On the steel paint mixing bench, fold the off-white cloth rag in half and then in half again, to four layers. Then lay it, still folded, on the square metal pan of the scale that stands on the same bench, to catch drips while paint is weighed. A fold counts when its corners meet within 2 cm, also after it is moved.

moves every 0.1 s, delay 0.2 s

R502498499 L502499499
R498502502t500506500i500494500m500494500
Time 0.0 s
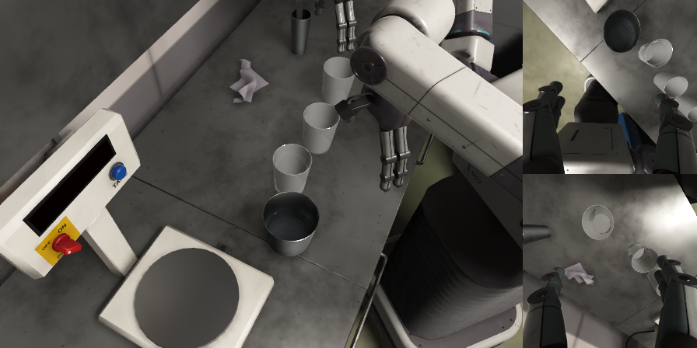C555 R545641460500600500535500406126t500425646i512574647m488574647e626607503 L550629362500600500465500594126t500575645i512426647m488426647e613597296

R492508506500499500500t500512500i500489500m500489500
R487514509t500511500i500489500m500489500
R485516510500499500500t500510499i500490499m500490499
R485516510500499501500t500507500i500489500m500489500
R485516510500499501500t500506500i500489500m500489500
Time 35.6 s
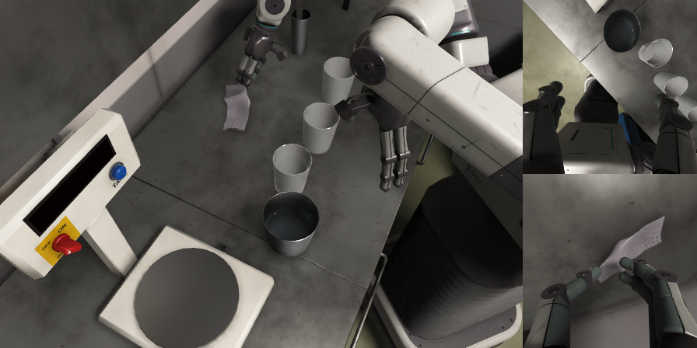C555 R496691472472595487450474417025t500479645i512522647m488520646e601605498 L550629362500600500465500594126t500575645i512426647m488426647e613597296

R508500508494515507500
R508500507495516507500e515498501
R508501507495516508500e513497499
R507502506494516508500
R506502505494515507500 L502498499
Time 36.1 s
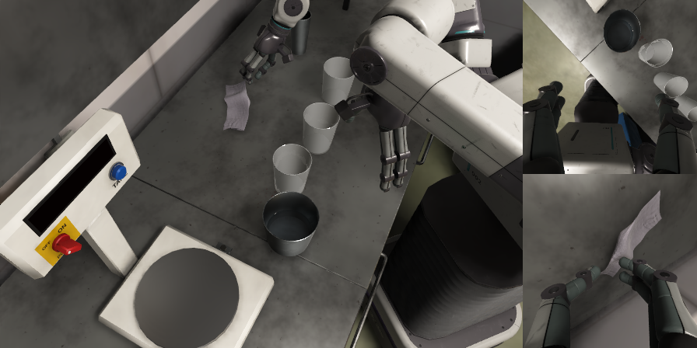C555 R499692476457589488434459437026t500478646i512521647m488521647e611603499 L550629362500600500465500594126t500575645i512426647m488426647e613597296

R505503504494515507500
R504505504494514509500
R503508505493512510500
R501513503492510511500
R499515501492508512500
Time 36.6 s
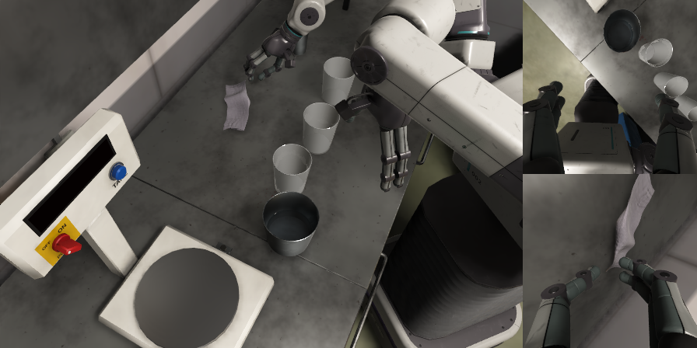C555 R501694479442581492427444462026t500478646i512521647m488521647e617600497 L550629362500600500465500594126t500575645i512426647m488426647e613597296

R498514499493507511500
R496508499494505508500
R492505498497503504500
R488502499
R486501498
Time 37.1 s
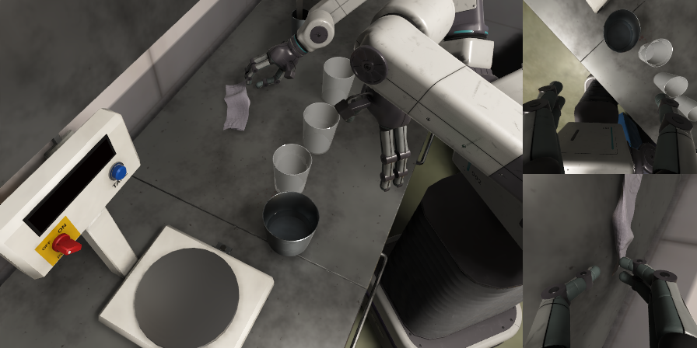C555 R499701480427568491434427481026t500478646i512521647m488521647e617605501 L550629362500600500465500594126t500575645i512426647m488426647e613597296

R487499498
R492498499
hold
hold
hold
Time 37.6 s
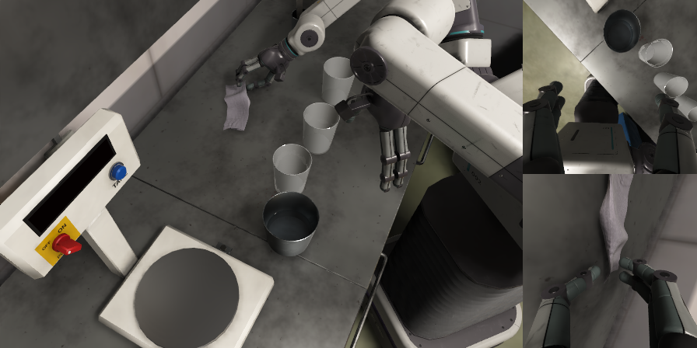C555 R492702479426567492435426482026t500478645i512521647m488521647e610606501 L550629362500600500465500594126t500575645i512426647m488426647e613597296

hold
R498498497t500501500i500499500m500499500
R495499495t500503500i500497500m500497500
R495499495t500502499i500498499m500498499
R497500498t500506498i500495498m500495498
R499499499t500508497i500493498m500493498
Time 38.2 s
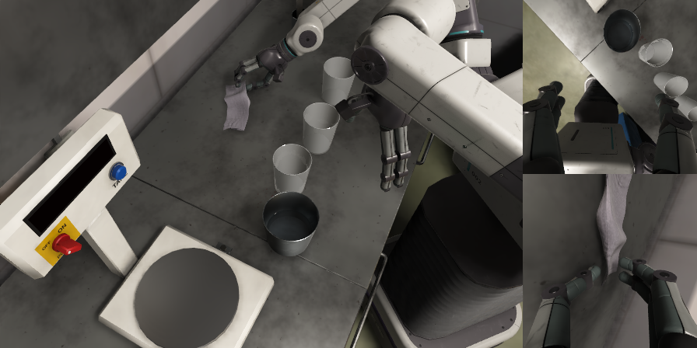C555 R491702478426567492435426482024t500479645i512520647m488520647e608605500 L551629362500600500465500594126t500575645i512426647m488426647e613597296

Rt500508498
Rt500498501i500501501m500501501
Rt500499503i500499502m500499502
Rt500500502i500498501m500499501
Rm500497501
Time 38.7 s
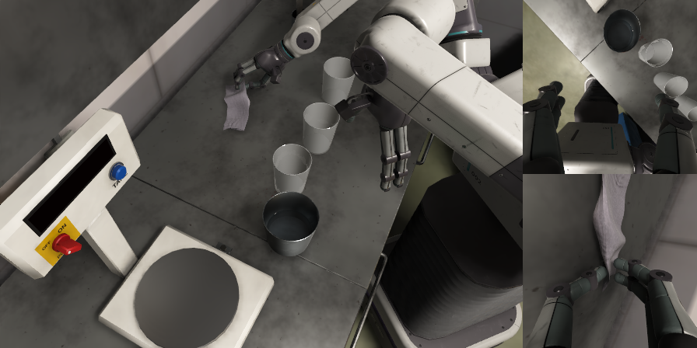C555 R490703478426567492435426482012t500485644i512514646m488514645e607606500 L551629362500600500465500594126t500575645i512426647m488426647e613597296

Ri500498500m500498500
Rt500504498i500496499m500496499
Rt500501500i500499500m500499500
Rt500503499i500498499m500497499
Rt500502501i500497500m500496500
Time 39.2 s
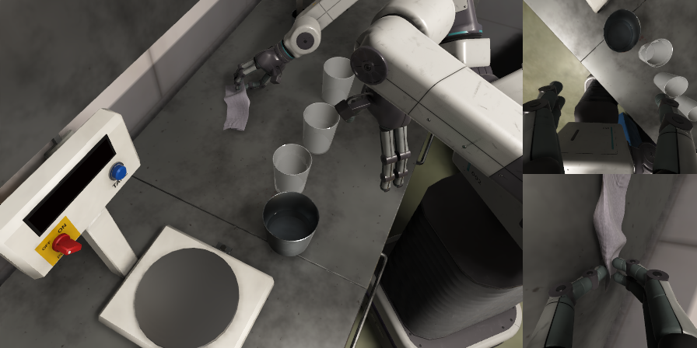C555 R490703478426567492435426482006t500488644i512511646m488511646e607606500 L550629362500600500465500594126t500575645i512426647m488426647e613597296

Rt500503501i500496501
Rt500503501i500497501m500496501
Rt500504500i500496500m500496500
Rt500505500i500494500m500495500
Rt500506500m500494500
Rt500502499i500493499m500493499
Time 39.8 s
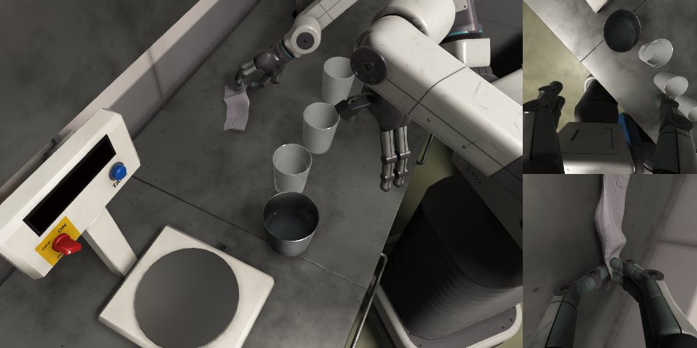C555 R490703478426567492435426482000t500491646i512507647m488507647e607606500 L550629362500600500465500594126t500575645i512426647m488426647e613597296

Rt500505498i500495498m500495498
Rt500510495i500492496m500492496
Rt500514494i500490495m500491495
Rt500514494m500490495
Rm500491496
hold
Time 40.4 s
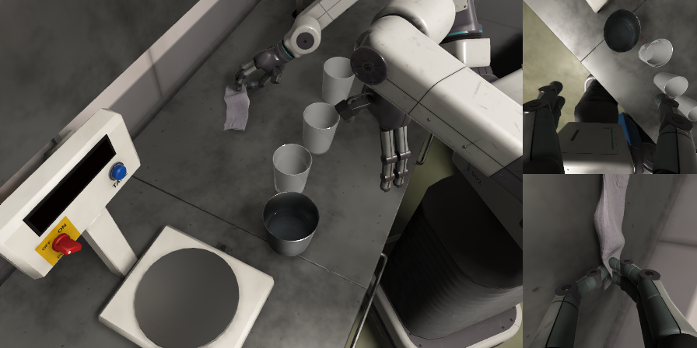C555 R490703478426567492435426482000t500491647i512505648m488505647e607606500 L550629362500600500465500594126t500575645i512426647m488426647e613597296

hold
hold
R502495498503499502500
R502491497507498503500e496492491
R502487496511496504500e495486486
R502484496513495504500e494483481
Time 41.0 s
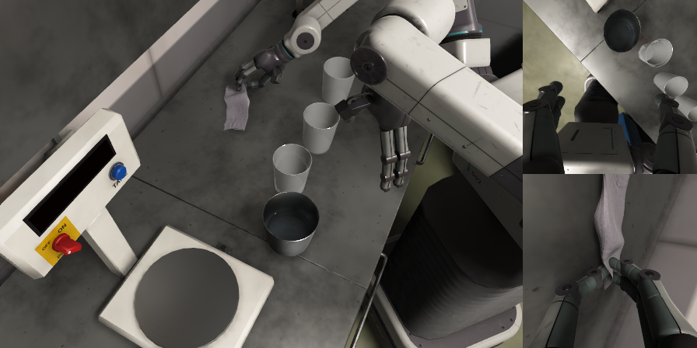C555 R490702478426567492435426481000t500491647i512505648m488505647e607605500 L550629362500600500465500594126t500575645i512426647m488426647e613597296

R501481494515495506500e494480478
R502481493515495506500e494482478
R502481494516495506500e496484480
R501481494516494506500e498488485
R501482495516494506500e501495493
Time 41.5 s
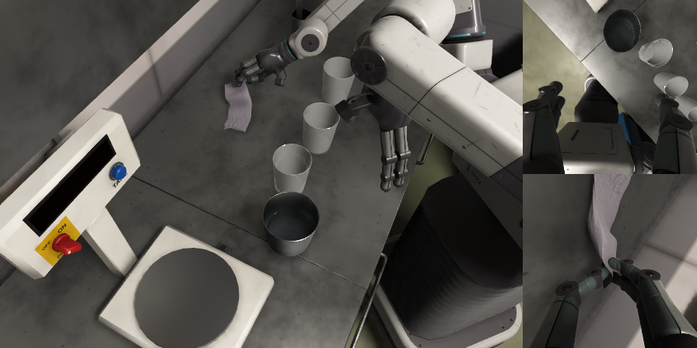C555 R490695475421561501444428459000t500491647i512505648m488505647e606596490 L550629362500600500465500594126t500575645i512426647m488426647e613597296

R501481496516494506500e505499500
R502481498516495506500e505501502
R502480499516495506500e505501503
R502479499516495506500e505501503
R501479500516495506500e504502504
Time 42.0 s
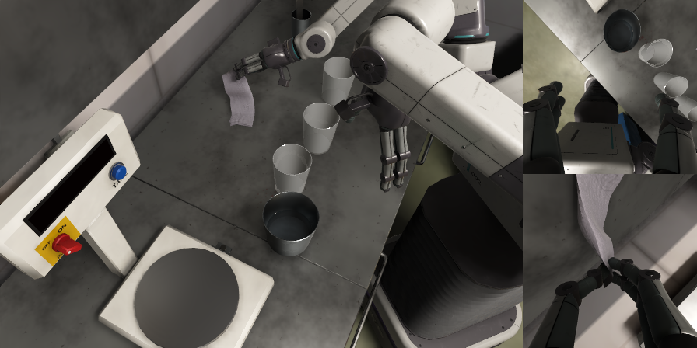C555 R490686473414551509457438435000t500491647i512505648m488505647e609592486 L550629362500600500465500594126t500575645i512426647m488426647e613597296

R501479502516496506500e504502504
R501479504516496506500e504503504
R501478505517496507500e505503504
R500478506517495507500e504503504
R500479506516496506500e505505507
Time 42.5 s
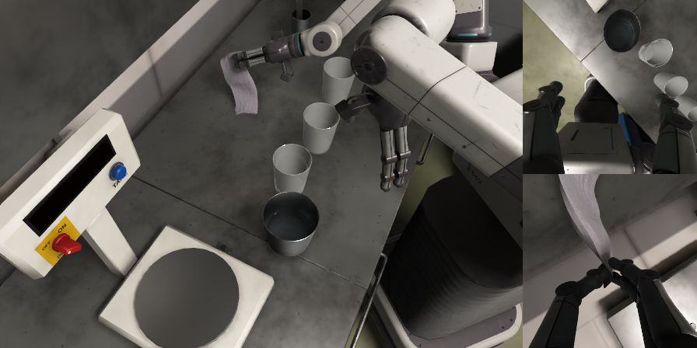C555 R490676474409538514468455416000t500491647i512505648m488505647e614593488 L550629362500600500465500594126t500575645i512426647m488426647e613597296

R501478507516496506500e506507510
R501479506516496506500e507509512
R501479506516495507500e507511513
R501481506515496506500e507513514
R500481506514496505500e507513513
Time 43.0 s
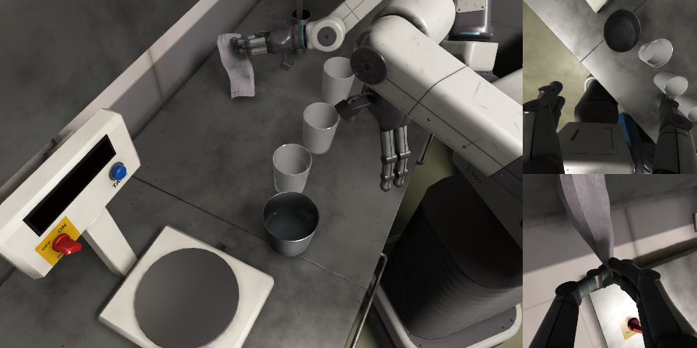C555 R489665478404523516479479404000t500492647i512505648m488505647e619595492 L551629362500600500465500594126t500575645i512426647m488426647e613597296

R500484505511497504500e504511512
R501489503508498504500e502509509
R502493501e499505505
Re497503502
hold
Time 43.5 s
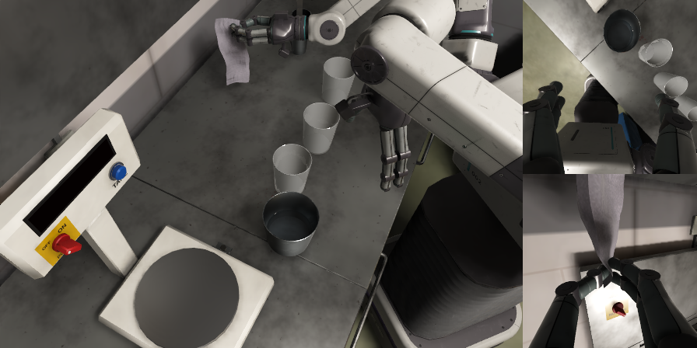C555 R489657481402511513486499401000t500492647i512505648m488505647e624601498 L551629362500600500465500594126t500575645i512426647m488426647e613597296

hold
hold
hold
hold
hold
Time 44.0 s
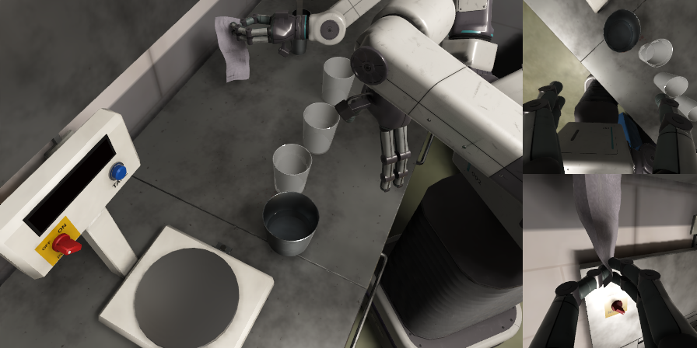C555 R489657481401510513486500401000t500492647i512505648m488505647e624601498 L550629362500600500465500594126t500575645i512426647m488426647e613597296

hold
hold
hold
hold
hold
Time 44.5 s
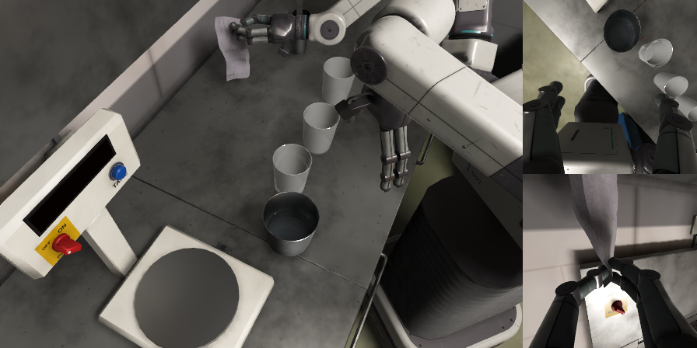C555 R489657481401510513486500401000t500492647i512505648m488505647e624601498 L550629362500600500465500594126t500575645i512426647m488426647e613597296

hold
hold
hold
hold
hold
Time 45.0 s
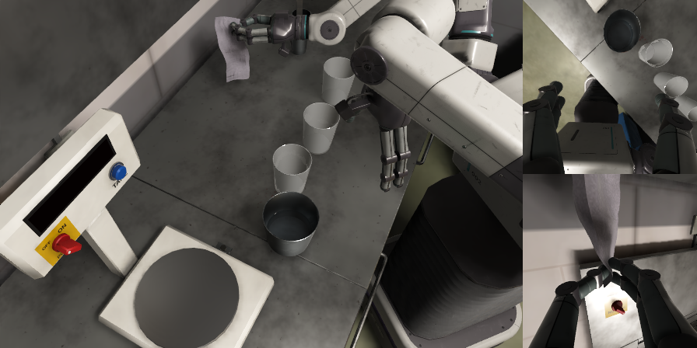C555 R489657481401510513486500401000t500492647i512505648m488505647e624601498 L550629362500600500465500594126t500575645i512426647m488426647e613597296

hold
hold
hold
hold
hold
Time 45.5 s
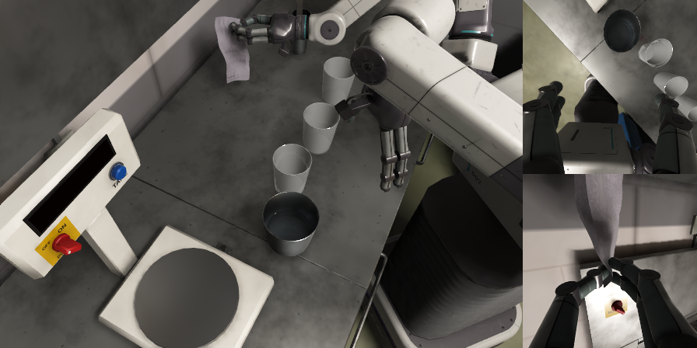C555 R489657481401510513486500401000t500492647i512505648m488505647e624601498 L550629362500600500465500594126t500575645i512426647m488426647e613597296

hold
R498504497502503499500e486501501
R495511494504506498500e475502502
R492518491505509497500e463503501
R491521490507511496500e457506501
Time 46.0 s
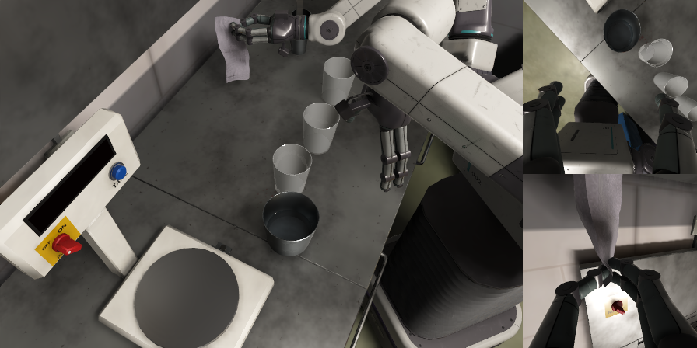C555 R488657481402510515485501401000t500492647i512505648m488505647e623601498 L551629362500600500465500594126t500575645i512426647m488426647e613597296

R492522487509508494500e461509503
R494519484510503492500e470512505
R496515483511498490500e479510505
R497514481512495489500e482508502
R497515478513493489500e481502496
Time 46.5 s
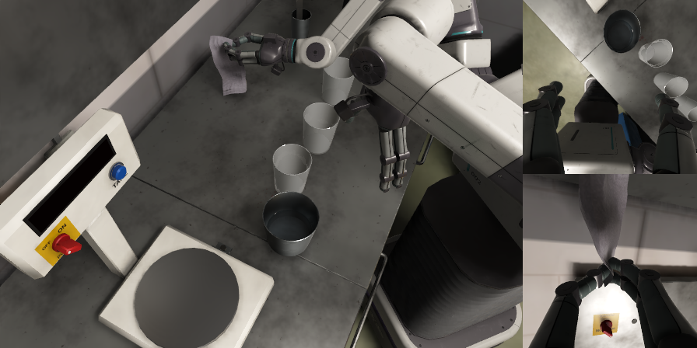C555 R484669475406517529473516405000t500492647i512505648m488505647e607604499 L550629362500600500465500594126t500575645i512426647m488426647e613597296

R496516477513493488500e480502494
R496515477513493488500e480502495
R496515478512493488500e479500492
R497515479511492489500e481502494
R497515479510491490500e482506497
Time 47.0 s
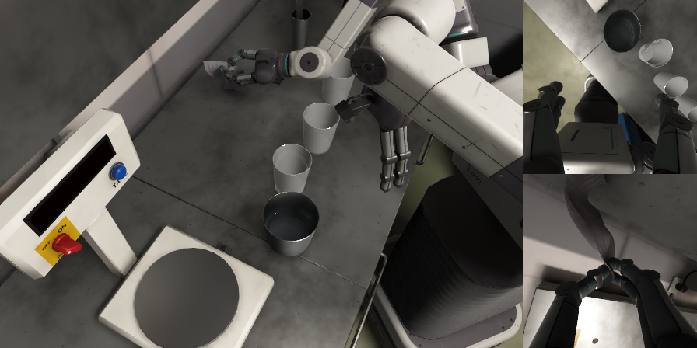C555 R481679463408531524491544410000t500492647i512505648m488505647e597605497 L550629362500600500465500594126t500575645i512426647m488426647e613597296

R497515479508490491500e484505496
R496514479507489491500e485500492
R497515478507488490500e485502493
R497514479508489491500e485505497
R497513480507489491500e484503494
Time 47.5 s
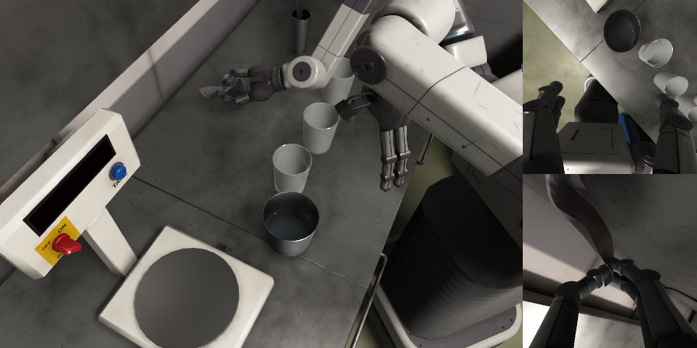C555 R479687453411543516512556418000t500492647i512505648m488505647e591606494 L550629362500600500465500594126t500575645i512426647m488426647e613597296

R497512482506490492500e485498489
R497510483505490493500e486500492
R498511484505491493500e486506496
R498510484504491493500e487504495
R498510484504491493500e486503492
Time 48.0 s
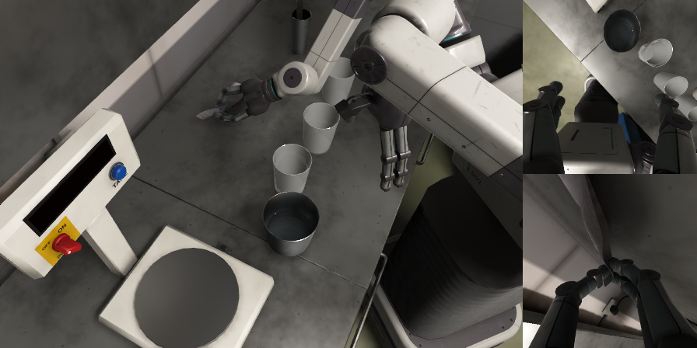C555 R477695443416555505536562430000t500492647i512505648m488505647e585606491 L551629362500600500465500594126t500575645i512426647m488426647e613597296

R497507486504492494500e488502493
R499506490503494496500e490503495
R500503494502496498500e493502496
Re495501498
R502497500500500500500
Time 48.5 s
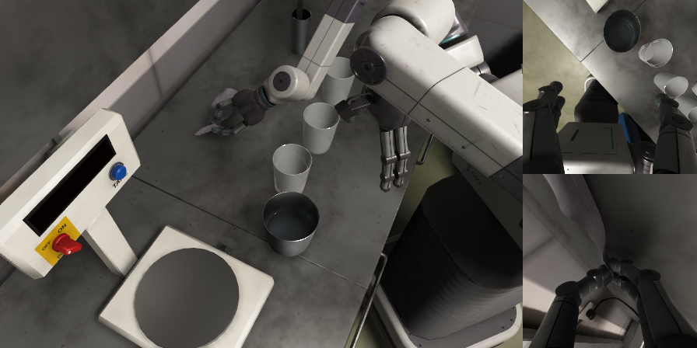C555 R475701436423563498552562441000t500492647i512505648m488505647e580607488 L550629362500600500465500594126t500575645i512426647m488426647e613597296

R502497500
hold
hold
hold
hold
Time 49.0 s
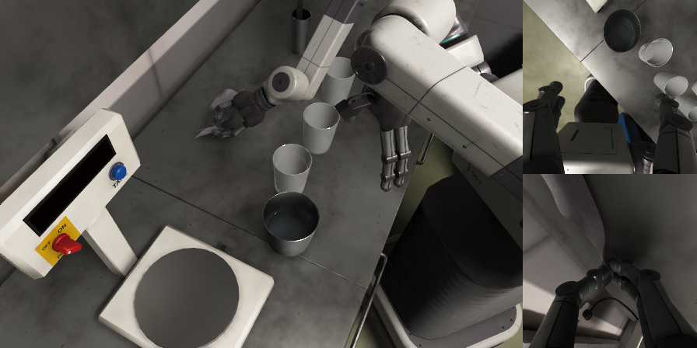C555 R475702435423564497553562442000t500492647i512505648m488505647e579607488 L550629362500600500465500594126t500575645i512426647m488426647e613597296

R502492500497501502500
R502485501494502504500
R502478501491504506500
R502474501489505507500
R502471501488506508500
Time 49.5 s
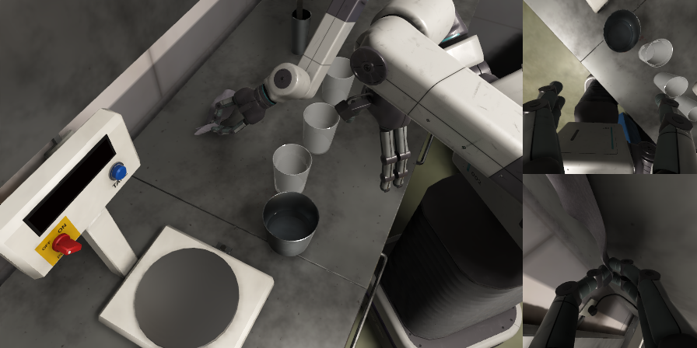C555 R475698436421561496550560437000t500492647i512505648m488505647e581609491 L550629362500600500465500594126t500575645i512426647m488426647e613597296

R502469501487507509500
R501469499487506509500
R500470497487506509500
R498472497486507509500
R498475495486507508500
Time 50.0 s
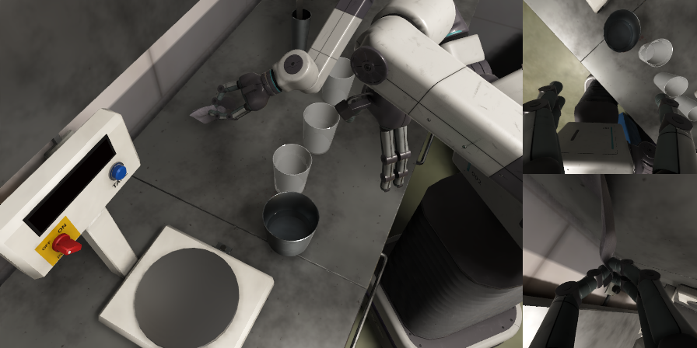C555 R475683436412548492534550420000t500492647i512505648m488505647e589617502 L551629362500600500465500594126t500575645i512426647m488426647e613597296

R497478494486508507500
R497478492486508507500
R496478492486508508500
R496478492487507508500
R496479492486507507500
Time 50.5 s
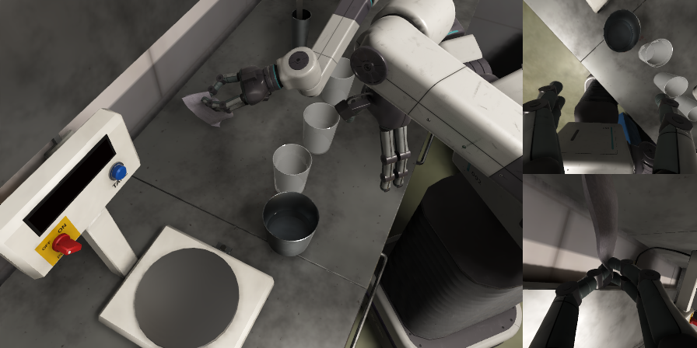C555 R473672433406534494517531406000t500492647i512505648m488505647e588628508 L550629362500600500465500594126t500575645i512426647m488426647e613597296

R496478491486507507500
R496480491487507507500
R497481492488506507500
R498485494491505505500
R499488496494503504500
